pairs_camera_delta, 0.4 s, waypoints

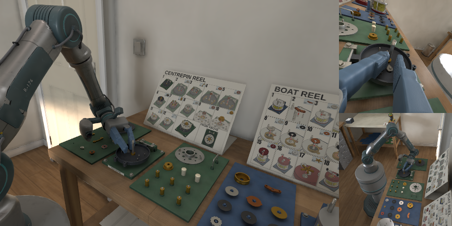R -155 124 705, 57 59 -58, -78 14 -62, 15. Base. Camera 431, 7 -93 -37

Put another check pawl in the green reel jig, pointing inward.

position x=-1 y=-1 z=-1 rotation rx=+0.0 ry=+0.0 rz=+0.1 | base forward=+0 left=+0 turn_left=+0.0
